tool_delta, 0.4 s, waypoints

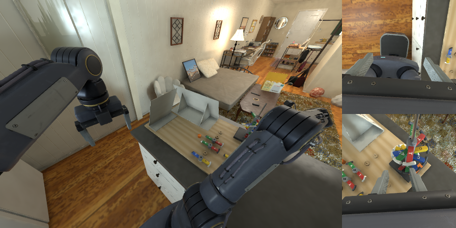R 542 459 474, -6 77 64, 99 -1 10, 44. L -203 294 265, 0 100 0, 80 0 60, 110. Base. Camera 701, 0 62 78, 100 0 0

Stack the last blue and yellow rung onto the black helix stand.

R387393528520500477500 L500500500500500500500 B500500500
